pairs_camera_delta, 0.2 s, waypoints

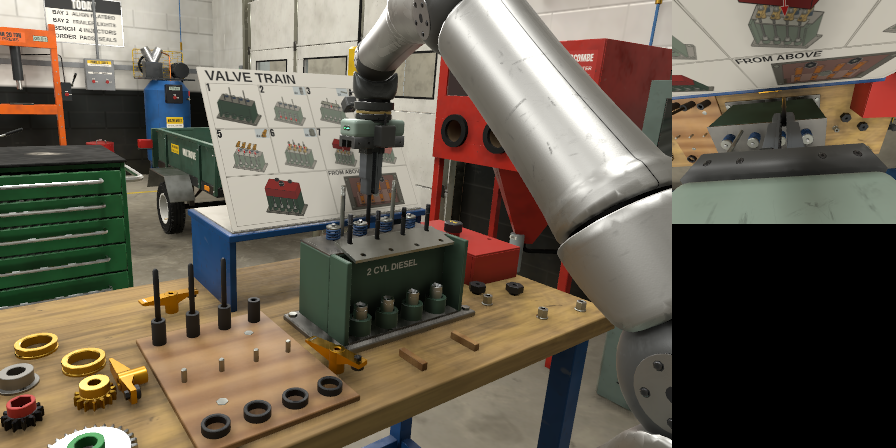R 61 -67 910, -4 97 25, 83 -11 55, 7. Base. Camera 366, 4 -97 -26

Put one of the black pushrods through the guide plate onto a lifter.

position x=-22 y=+52 z=+13 rotation rx=+0.0 ry=-0.1 rz=+0.1 grip=-7 | base forward=+0 left=+0 turn_left=+0.0
